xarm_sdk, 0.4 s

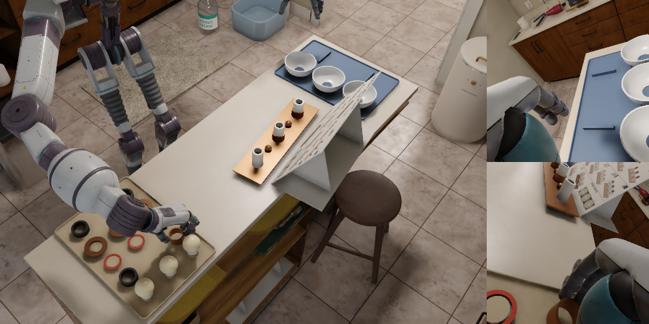R 866 -283 51, -1 0 -100, 12 99 0, 39, tips 21 27 153, 34 85 154, 9 87 154. L 382 612 194, 0 0 -100, -70 -71 0, 119, tips 22 14 152, 34 -130 153, 9 -130 155. Camera 1557 -551 1267, -50 38 -78, 60 80 0
right.set_servo_cartesian([866.0, -283.2, 50.9, 180.0, -0.5, 173.3])
right.set_gripper_position(276)
right.move_thumb(21.4, 27.3, 153.1)
right.move_index(33.6, 85.4, 154.3)
right.move_middle(8.9, 87.3, 154.3)
left.set_servo_cartesian([382.4, 611.8, 194.3, -179.9, -0.3, -44.7])
left.set_gripper_position(850)
left.move_thumb(21.9, 13.5, 151.6)
left.move_index(33.9, -130.1, 153.4)
left.move_middle(8.7, -129.8, 154.8)

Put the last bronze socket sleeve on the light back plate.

right.set_servo_cartesian([845.5, -194.0, 77.6, 180.2, -0.5, 166.9])
right.set_gripper_position(168)
right.move_thumb(22.3, 36.3, 152.1)
right.move_index(33.1, 82.0, 153.8)
right.move_middle(8.9, 83.3, 153.3)
left.set_servo_cartesian([381.8, 612.1, 194.1, -179.9, -0.3, -44.7])
left.move_thumb(21.8, 13.6, 151.5)
left.move_index(33.1, -129.6, 153.3)
left.move_middle(8.7, -129.9, 154.8)
